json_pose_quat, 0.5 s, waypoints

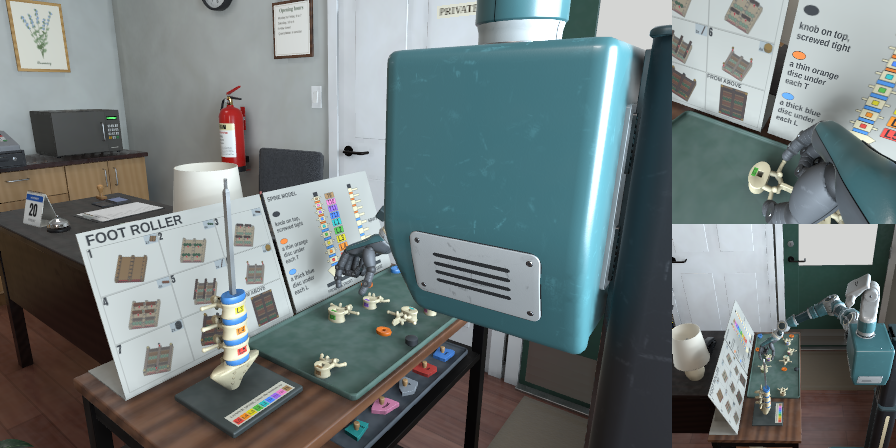R 532 -384 84, 0 45 -89, 100 1 1, 34, tips 15 13 124, 15 80 125, 6 44 74, -10 41 66, -21 39 59. Base. Camera -109 437 522, 62 -74 -27, -77 -64 -1
{"arm": {"position": [0.532, -0.384, 0.084], "rotation": [0.161, -0.684, -0.692, -0.164], "gripper": 0.034, "thumb": [0.015, 0.013, 0.124], "index": [0.015, 0.080, 0.125], "middle": [0.006, 0.044, 0.074], "ring": [-0.010, 0.041, 0.066], "little": [-0.021, 0.039, 0.059]}, "base": [0.000, 0.000, 0.000]}

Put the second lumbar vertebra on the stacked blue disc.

{"arm": {"position": [0.544, -0.353, 0.043], "rotation": [0.158, -0.684, -0.693, -0.163], "thumb": [0.015, 0.014, 0.124], "ring": [-0.010, 0.040, 0.065], "little": [-0.021, 0.040, 0.059]}}
